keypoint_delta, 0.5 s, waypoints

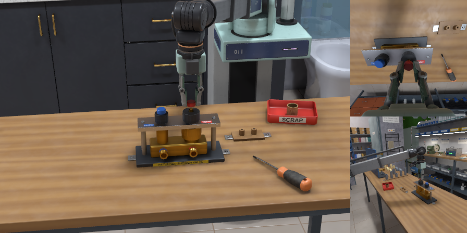R 28 627 1306, 0 100 0, 100 0 8, 23. Base. Camera 798, -1 46 89, 100 2 0

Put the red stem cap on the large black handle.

R499507499510500501491500500 B500500500
